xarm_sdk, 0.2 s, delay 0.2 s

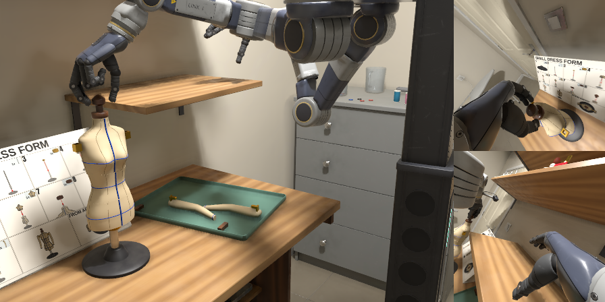R 484 -98 465, 38 55 -74, 57 49 66, 96, tips 15 -12 123, 21 106 124, 4 106 125, -13 107 122, -28 104 102. L 498 392 396, 0 -1 -100, -58 -81 1, 38, tips 15 -20 124, 24 -73 125, 7 -73 125, -10 -41 66, -22 -39 60. Base. Camera -227 1043 560, 51 -81 -30, -85 -52 -3
right.set_servo_cartesian([484.3, -97.9, 465.1, 138.4, -7.1, 137.3])
right.set_gripper_position(850)
right.move_thumb(14.9, -12.0, 123.1)
right.move_index(21.1, 105.6, 124.2)
right.move_middle(4.0, 106.3, 125.3)
right.move_ring(-12.5, 106.7, 121.6)
right.move_little(-28.1, 104.4, 102.2)
left.set_servo_cartesian([498.3, 392.2, 396.0, 179.5, -0.2, -35.5])
left.set_gripper_position(334)
left.move_thumb(15.4, -20.3, 124.4)
left.move_index(23.5, -73.1, 125.0)
left.move_middle(6.6, -72.8, 125.3)
left.move_ring(-9.9, -40.5, 65.7)
left.move_little(-21.6, -38.9, 59.7)
base.move(0.0, 0.0, 0.0)

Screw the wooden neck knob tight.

right.set_servo_cartesian([484.3, -97.8, 465.0, 138.4, -7.1, 137.3])
left.set_servo_cartesian([499.3, 392.0, 396.0, 179.8, 0.3, 9.3])
left.move_thumb(15.5, -20.3, 124.4)
left.move_index(23.5, -73.6, 125.0)
left.move_middle(6.6, -72.8, 125.2)
left.move_ring(-9.9, -40.6, 65.5)
left.move_little(-21.4, -38.8, 59.7)
base.move(0.0, 0.1, 0.0)
